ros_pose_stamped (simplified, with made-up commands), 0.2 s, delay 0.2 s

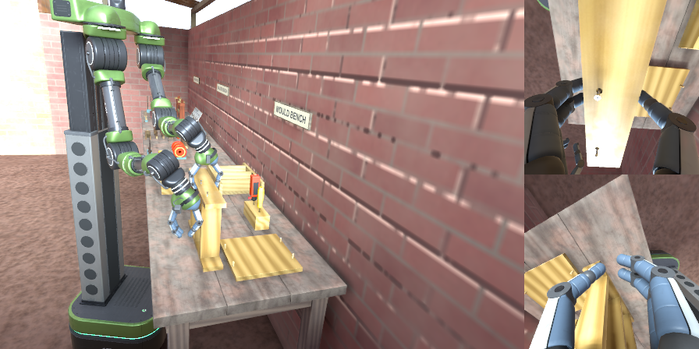R 467 -545 203, 0 -1 -100, -100 -5 0, 16, tips 0 -17 145, 12 16 147, -12 16 147. L 477 -275 272, 0 1 -100, 92 38 1, 68, tips 0 43 145, 12 -42 146, -12 -42 146. Base. Camera 720 -1508 745, -2 95 -31, 100 5 8
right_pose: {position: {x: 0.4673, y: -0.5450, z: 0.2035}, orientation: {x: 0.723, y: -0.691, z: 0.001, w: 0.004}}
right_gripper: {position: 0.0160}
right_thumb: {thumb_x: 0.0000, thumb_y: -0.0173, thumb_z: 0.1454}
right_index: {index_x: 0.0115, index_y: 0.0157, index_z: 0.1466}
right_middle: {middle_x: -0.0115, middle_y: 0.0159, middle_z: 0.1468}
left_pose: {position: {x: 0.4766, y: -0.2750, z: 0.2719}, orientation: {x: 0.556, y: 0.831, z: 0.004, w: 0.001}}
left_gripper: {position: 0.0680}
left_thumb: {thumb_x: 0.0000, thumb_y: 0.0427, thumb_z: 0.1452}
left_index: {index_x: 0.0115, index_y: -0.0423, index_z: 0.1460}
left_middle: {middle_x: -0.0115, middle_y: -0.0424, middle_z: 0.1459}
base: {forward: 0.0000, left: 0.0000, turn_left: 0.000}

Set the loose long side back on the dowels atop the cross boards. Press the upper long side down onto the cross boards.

right_pose: {position: {x: 0.4676, y: -0.5453, z: 0.2033}, orientation: {x: 0.723, y: -0.691, z: 0.001, w: 0.004}}
right_index: {index_x: 0.0115, index_y: 0.0158, index_z: 0.1465}
right_middle: {middle_x: -0.0115, middle_y: 0.0161, middle_z: 0.1468}
left_pose: {position: {x: 0.4764, y: -0.2749, z: 0.2627}, orientation: {x: 0.555, y: 0.832, z: 0.003, w: 0.000}}
left_gripper: {position: 0.0531}
left_thumb: {thumb_x: 0.0000, thumb_y: 0.0068, thumb_z: 0.1370}
left_index: {index_x: 0.0115, index_y: -0.0113, index_z: 0.1385}
left_middle: {middle_x: -0.0115, middle_y: -0.0113, middle_z: 0.1393}
base: {forward: -0.0001, left: -0.0001, turn_left: 0.000}
